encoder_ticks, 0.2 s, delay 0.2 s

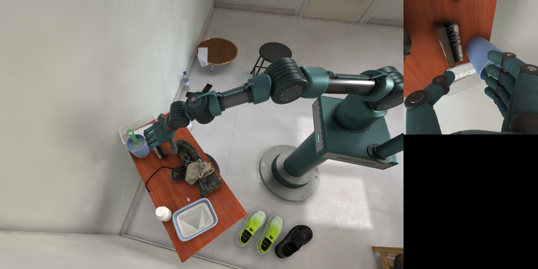R joints -22 71 44 9 34 -26, 880 306 150, 53 8 -85, 62 64 45, 49, tips 0 -35 144, 35 32 146, 12 32 146, -12 32 146, -35 32 146. Camera 577 642 885, 13 -48 -87, -97 -23 -1
1794,2855,2546,2145,2430,1752,49,0,-35,144,35,32,146,12,32,146,-12,32,146,-35,32,146

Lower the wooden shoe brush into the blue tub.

1791,2891,2518,2158,2419,1734,50,0,-36,144,35,33,146,12,33,146,-12,33,146,-35,33,146
